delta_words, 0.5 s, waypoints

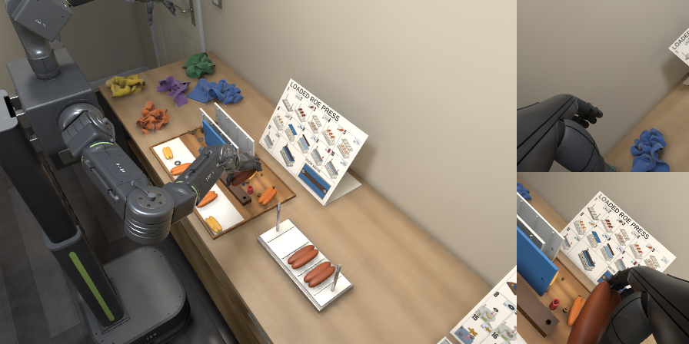R -48 872 851, -1 99 13, 71 -8 70, 81, tips 13 -17 99, 17 95 101, 4 94 103, -10 87 102, -24 86 87. L -362 629 1441, 18 98 9, -86 20 -46, 81, tips 13 10 103, 18 -89 104, 3 -90 105, -11 -90 102, -24 -88 86. Base. Camera 1082, 0 71 70, 100 0 0

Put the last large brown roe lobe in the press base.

R right 115 near 112 tipnear 5 cw 10t499503501i500494502m500497501r500500500l500500500 L right 0 tipaway 0 B500500500
